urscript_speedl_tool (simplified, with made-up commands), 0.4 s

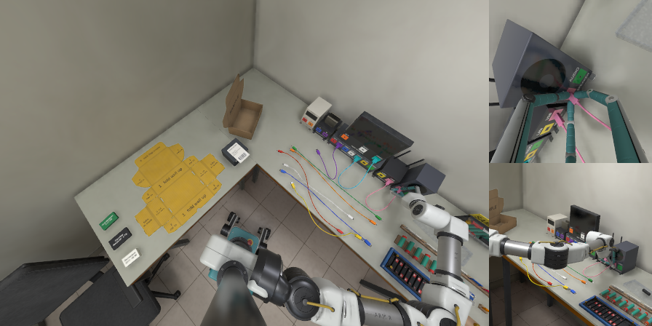R 846 879 196, 46 74 50, -52 68 -53, 11, tips 0 -8 198, 10 9 199, -12 8 200. Base. Camera 929, 0 93 38, 100 0 0

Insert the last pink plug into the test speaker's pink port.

speedl(in_tool([0.001, 0.014, -0.011, 0.00, 0.00, 0.00]), a=5)
rq_move(235)
set_thumb([0.000, -0.037, 0.001])
set_index([0.024, 0.008, 0.004])
set_middle([-0.022, 0.010, 0.002])
set_base([0.000, 0.000, 0.000])
